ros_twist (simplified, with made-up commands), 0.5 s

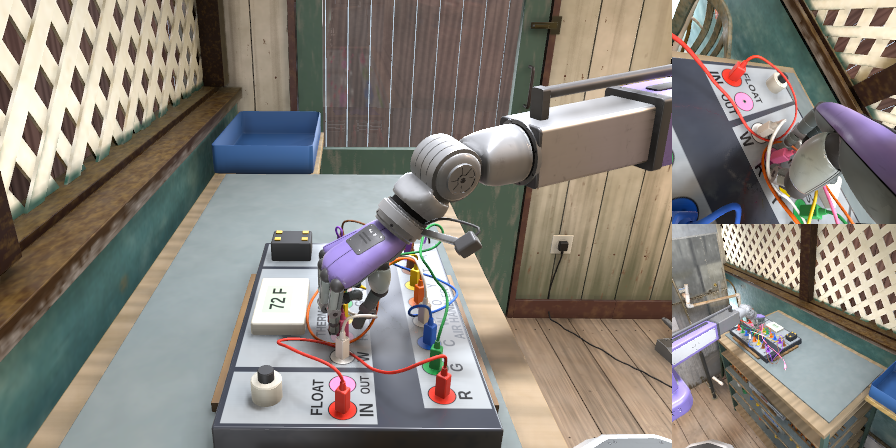R 765 242 73, 11 -13 -99, 91 41 4, 4, tips 15 31 122, 15 66 123, 7 34 81, -8 30 73, -18 31 66. Base. Camera 790 829 467, -2 -92 -40, -100 2 0

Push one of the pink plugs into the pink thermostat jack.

twist: {linear: {x: -0.003, y: 0.002, z: 0.019}, angular: {x: 0.00, y: 0.00, z: 0.00}}
gripper: {position: 0.008}
thumb: {thumb_x: 0.000, thumb_y: 0.000, thumb_z: 0.000}
index: {index_x: 0.000, index_y: 0.000, index_z: 0.000}
middle: {middle_x: -0.002, middle_y: 0.007, middle_z: 0.019}
ring: {ring_x: -0.002, ring_y: 0.003, ring_z: 0.010}
little: {little_x: -0.001, little_y: 0.002, little_z: 0.003}
cmd_vel: {linear: {x: 0.000, y: 0.000}, angular: {z: 0.000}}
